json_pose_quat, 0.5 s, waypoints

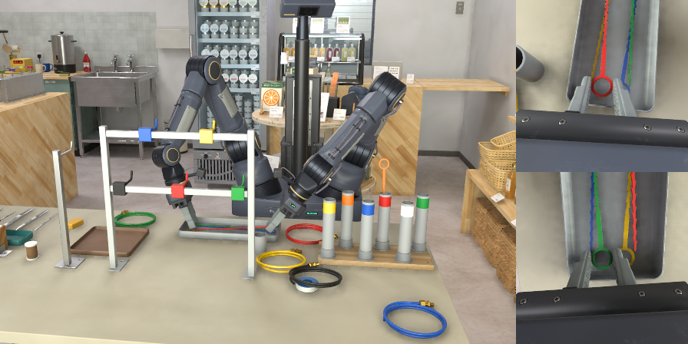R 411 -297 23, -2 33 -94, 100 7 0, 29. L 438 -50 37, 4 -60 -80, -100 -6 0, 29. Base. Camera 1951 137 632, -95 -14 -27, -15 99 0
{"right": {"position": [0.411, -0.297, 0.023], "rotation": [0.124, -0.673, -0.720, -0.115], "gripper": 0.029}, "left": {"position": [0.438, -0.050, 0.037], "rotation": [0.217, 0.691, -0.649, 0.234], "gripper": 0.029}, "base": [0.000, 0.000, 0.000]}

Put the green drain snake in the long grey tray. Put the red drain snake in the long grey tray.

{"right": {"position": [0.411, -0.298, 0.023], "gripper": 0.039}, "left": {"position": [0.438, -0.049, 0.024], "rotation": [0.217, 0.691, -0.648, 0.235], "gripper": 0.044}}
